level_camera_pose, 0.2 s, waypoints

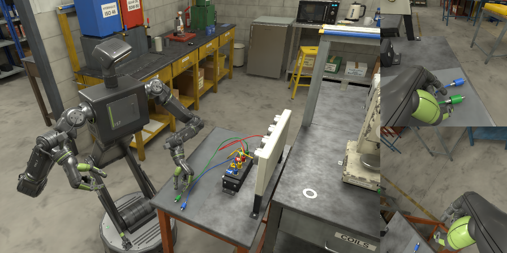R -332 662 701, 83 51 23, -2 45 -90, 10, tips 15 29 125, 15 65 125, 7 43 74, -10 40 66, -21 39 59. L -77 906 895, -31 75 -58, -89 -2 46, 10, tips 15 -29 124, 15 -65 125, 6 -43 74, -10 -40 66, -21 -39 60. Base. Camera 947, -2 54 84, 100 3 0
R417666425583551523498545410010t500500500i500500500m500500500r500500500l500500500 L481727474469575442411498546010t500500500i500500500m500500500r500500500l500500500 B500500500

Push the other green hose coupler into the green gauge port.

R417666425583551523498544410009 L481728473467575443412498548010t500500501l500500499
